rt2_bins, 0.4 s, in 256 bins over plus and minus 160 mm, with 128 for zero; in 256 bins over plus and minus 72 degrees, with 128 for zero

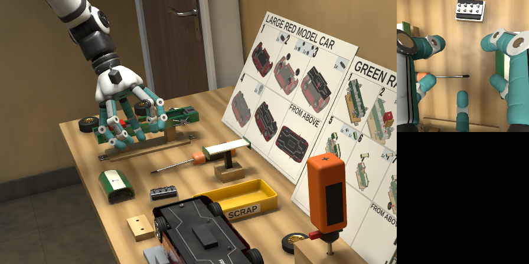R 465 39 114, 21 -46 -86, -45 74 -50, 78, tips 0 -47 147, 45 -14 147, 28 38 146, -28 38 147, -45 -14 146. Base. Camera 218 -1226 628, 26 89 -38, 94 -32 -11

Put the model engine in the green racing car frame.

0 112 62 118 143 145 70 130 128 128 128 128 128 128 128 128 128 128 128 128 128 128 128 128 128 128
